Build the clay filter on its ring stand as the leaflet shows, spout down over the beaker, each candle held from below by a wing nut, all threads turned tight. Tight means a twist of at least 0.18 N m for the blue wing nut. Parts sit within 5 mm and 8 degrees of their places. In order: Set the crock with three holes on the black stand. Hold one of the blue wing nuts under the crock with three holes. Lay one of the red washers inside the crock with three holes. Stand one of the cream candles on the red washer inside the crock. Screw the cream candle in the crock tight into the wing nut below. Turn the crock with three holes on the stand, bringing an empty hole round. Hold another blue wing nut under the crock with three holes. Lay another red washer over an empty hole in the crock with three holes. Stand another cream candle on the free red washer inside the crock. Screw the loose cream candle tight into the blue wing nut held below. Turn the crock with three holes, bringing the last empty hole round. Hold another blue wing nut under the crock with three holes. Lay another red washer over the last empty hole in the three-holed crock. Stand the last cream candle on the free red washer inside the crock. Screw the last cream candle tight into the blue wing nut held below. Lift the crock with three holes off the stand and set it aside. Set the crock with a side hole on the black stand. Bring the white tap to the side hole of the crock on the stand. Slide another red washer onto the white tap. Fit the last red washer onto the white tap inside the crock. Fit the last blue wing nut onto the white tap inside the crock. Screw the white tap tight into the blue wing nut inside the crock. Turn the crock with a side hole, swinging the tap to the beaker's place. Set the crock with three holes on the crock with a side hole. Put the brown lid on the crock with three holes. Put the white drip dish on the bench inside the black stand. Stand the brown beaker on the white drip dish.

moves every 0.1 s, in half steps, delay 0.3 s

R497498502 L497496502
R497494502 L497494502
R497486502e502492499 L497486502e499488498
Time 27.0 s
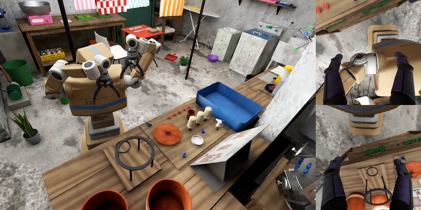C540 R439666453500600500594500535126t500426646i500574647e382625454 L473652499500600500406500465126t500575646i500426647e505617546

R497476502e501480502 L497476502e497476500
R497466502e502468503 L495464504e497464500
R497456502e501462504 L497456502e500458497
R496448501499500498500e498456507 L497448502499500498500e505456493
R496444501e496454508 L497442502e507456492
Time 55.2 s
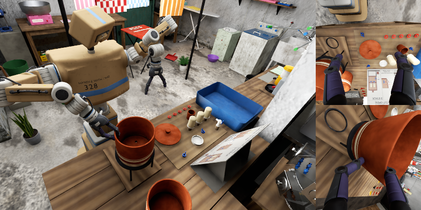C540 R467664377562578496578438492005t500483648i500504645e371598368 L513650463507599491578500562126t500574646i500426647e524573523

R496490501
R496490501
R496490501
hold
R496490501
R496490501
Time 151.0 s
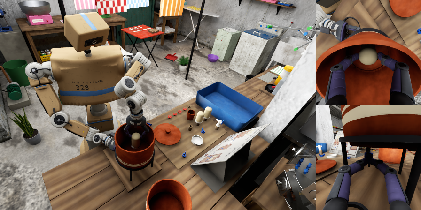C540 R486705388590483459459502409000t500494645i500507646e375690426 L491671386500600500600500499041t500528645i500471646e489599443

R497494503 Lt500472489
R497490503499500498500
R497490503
R498490504
R498490501
R498490501
R497492503
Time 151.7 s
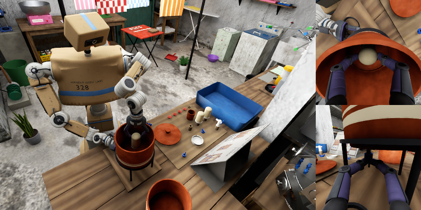C540 R486704388590483459459502409000t500494645i500507646e374690426 L491671386500600500600500499041t500528645i500471646e489599443

hold
R497492503
Re504494492
R498494501
hold
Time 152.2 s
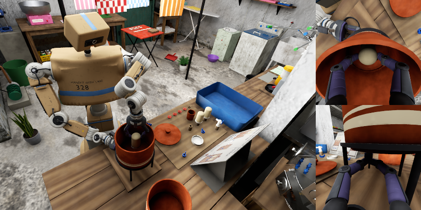C540 R486703388590483459459502409000t500494645i500507646e374690425 L491671386500600500600500499041t500528645i500471646e489599443

hold
R497488503
R497480503
L498502504500506500500
R497486503 L497508505500512500500
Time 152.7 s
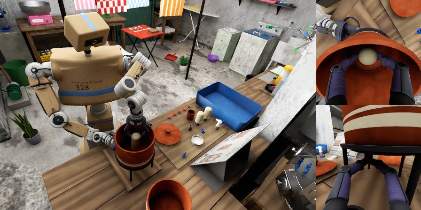C540 R486702388590482459459502409000t500494645i500507646e374689423 L491671386500600500600500499041t500528645i500471646e489599443

L498508507500520500500
R498488501 L498506507500526500500
R498492501 L497504505502530499500
R497498503 L497502505502528499500
R497502503 L497502505500518500500
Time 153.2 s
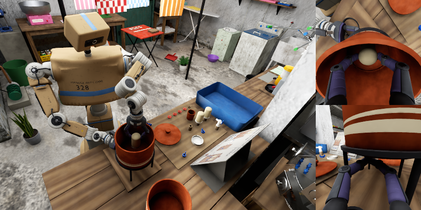C540 R486701388590484459459501409000t500494645i500507646e373689422 L491671386500600500599500487040t500528645i500471646e490598444

R497506503
hold
hold
hold
R497500503 Lt500485496i500523493
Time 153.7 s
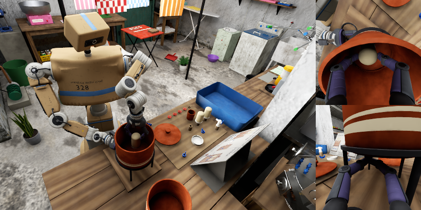C540 R486701388589482459459502409000t500494645i500507646e374689424 L490672386500600500596500473040t500528645i500471646e490598444

R497496503 Lt500501500i500501500
R497494503 Lt500502500i500498500
Lt500504500i500497500
Lt500504500i500497500
Lt500503500
hold
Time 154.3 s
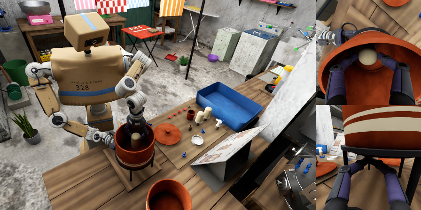C540 R486701388590483459459502409000t500494645i500507646e374689423 L490672386500600500596500473045t500530645i500469646e490598444

L498496504500496500500
L498496504500480500500
L498496504500464500500t500501501e493506495
L498496504500454500500
L498494504499448498500
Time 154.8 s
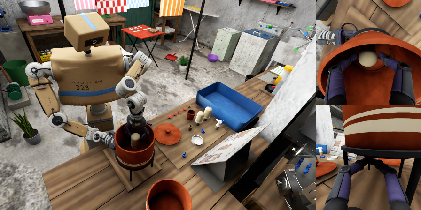C540 R486701388590483459459502409000t500494645i500507646e374689423 L491672386500600500598500479051t500534645i500466646e490598444

L498494504499448498500e491506492
L498496504500450500500
L498496504500454500500e491504495
L498496504500464500500
L498496504500482500500
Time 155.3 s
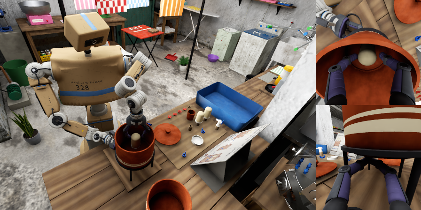C540 R486701388590482459459502409000t500494645i500507646e374689423 L491671386500600500596500527052t500535646i500466646e489599444

hold
hold
L499498508t500496500i500505501
L499498508500506500500
L501498507498544501500t500499500i500501500
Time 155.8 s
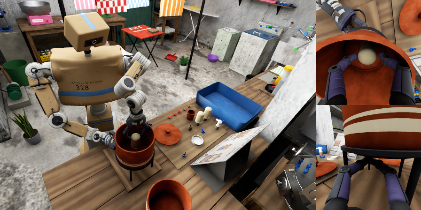C540 R486701388590483459459502409000t500494645i500507646e373689423 L490671386500600500592500538051t500534646i500466646e488599443

L499498506498588501500t500496499i500508498
L499498506499610498500t500493498i500511497
L498498504499606498500i500512497e498496501
L498498501500570500500t500496499i500507499
L498498501500520500500t500501500i500501500
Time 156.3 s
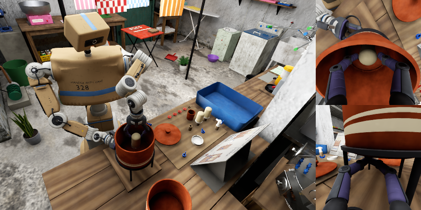C540 R486701388590483459459502409000t500494645i500507646e373689423 L491671387501600500598499478042t500529646i500471646e490596445

L497496503500460500500t500504501i500497501
L498496504498412501500t500504501i500496501
L498498504498390501500t500504500e498524486
L498500504500394500500t500499500i500501500e494510492
L497500505502434499500t500493499i500510498
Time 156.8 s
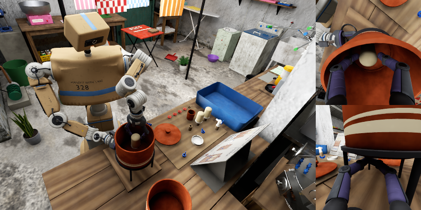C540 R486701388589482459459502409000t500493645i500507646e374689423 L491670387500600500599500489047t500532646i500468647e490597444

L497498505500480500500t500484496i500523494
L499498506500540500500t500478493i500534488
L501498504500588500500t500501500i500501500
L498496504500610500500t500502501
L498496504500608500500t500506501i500496501e500498503
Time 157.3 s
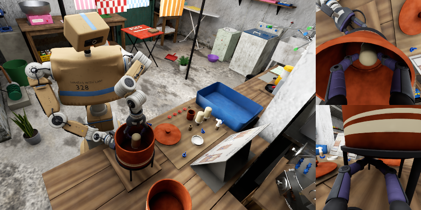C540 R486701388590483459459502409000t500493645i500507646e374689423 L491671387500600500596500527041t500528645i500471646e490598444

L498498504500570500500t500506500i500496500
L498498501500518500500i500496500
L497498503499458498500t500501500i500498500
L498498504499412498500t500499500
L498498504500390500500t500498500i500501500
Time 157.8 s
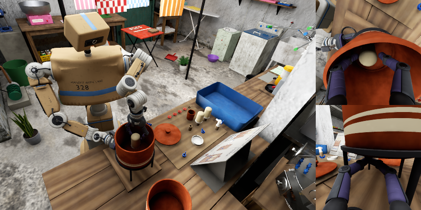C540 R486701388590483459459502409000t500493645i500507646e374689423 L491671387500600500592500460052t500535646i500467647e489596445

L498498504500392500500t500495500i500504500e494512492
L497498505500430500500t500493499i500511498
L498498504500480500500t500484496i500525493
L499500506500540500500t500477491i500537485
L499498506500588500500t500501500i500501500
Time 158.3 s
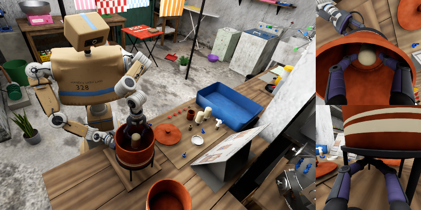C540 R486701388590482459459502409000t500493645i500507646e374689423 L491671386500600500593500537045t500530646i500468647e489598444

L499498506500612500500t500502501i500500501
L497498503500606500500t500506501i500496501e498498501
L498498501498568501500t500505501i500496501
L498498501498522501500t500504500i500496500
L498496504500460500500t500501500i500498500
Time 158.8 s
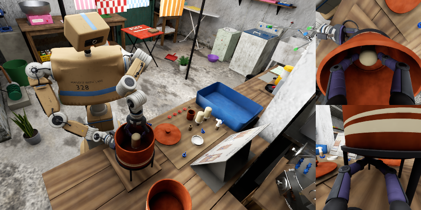C540 R486701388590483459459502409000t500493645i500507646e374689423 L491671387500600500593500463047t500532646i500469647e489595446

L498496504500412500500t500499500
L495498504500390500500i500501500
L498500504500394500500t500495500i500505500e492514491
L498498504500432500500t500492498i500512497
L499498506500478500500t500483495i500526492
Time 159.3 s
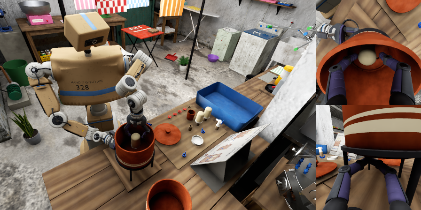C540 R486701388590482459459502409000t500493645i500507646e374689423 L491671386500600500600500509051t500534646i500466647e490598444

L499498506500540500500t500479492i500534487
R497496503 L499498506500588500500t500501501i500501501
L498496504500612500500t500502501
L498496504499606498500t500502501e496496501
L497498503499566498500
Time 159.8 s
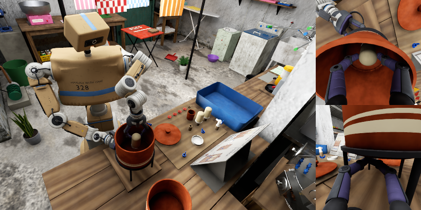C540 R486701388590483459459502409000t500493645i500507646e373689423 L491671387500600500600500498043t500529646i500470646e490597445

L497498503500524500500
L497498503
Li500502499
L498498504
Lt500499500
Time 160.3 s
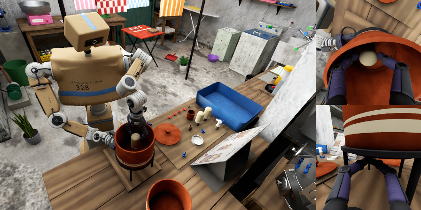C540 R486701388590483459459502409000t500493645i500507646e373689423 L491671387500600500591500459045t500531646i500470647e489596445

Lt500503500i500497500
L497498503500502500500t500504500
L497498500499478498500i500497500
L497498503499432498500t500501500
L497496503500398500500
L498498504500386500500e493518488
L497498505500412500500t500496499i500505499
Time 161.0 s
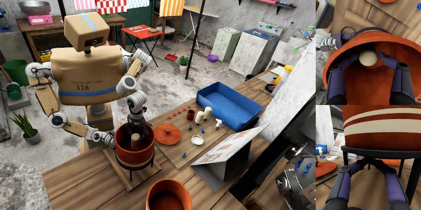C540 R486701388590483459459502409000t500493645i500507646e373689423 L491671386501600500595499469050t500534646i500468647e489597445

L497498505500454500500t500487497i500519496e499502498
R498496501 L498500504500510500500t500477493i500533489
L501498504500568500500t500475491i500537485
L499498506500602500500t500482494i500527490
L498498504500614500500t500486497i500520494e498496504
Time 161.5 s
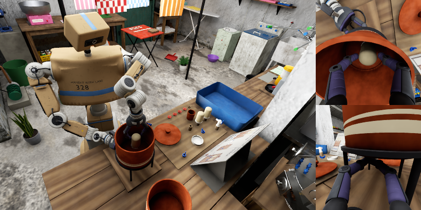C540 R486701388590482459459502409000t500493645i500507646e374689423 L490671386500600500593500538042t500529645i500471646e489598444

L497498503500588500500t500493499i500510498
L497498503500548500500t500499500i500501500
L497498503500490500500t500502500i500498500
L498498504500432500500t500502500i500498500
L498498504500398500500i500499500
